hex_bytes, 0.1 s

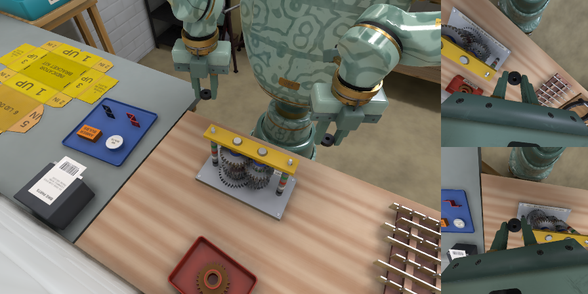R -43 412 456, 1 100 0, 99 -1 -14, 27. L 205 412 318, 1 100 0, 100 -1 -8, 27. Base. Camera 625, -2 81 59, 100 2 0

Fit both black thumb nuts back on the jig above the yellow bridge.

72B83C7F68067F477CD817B072B7F980F80C79DFFF800800800
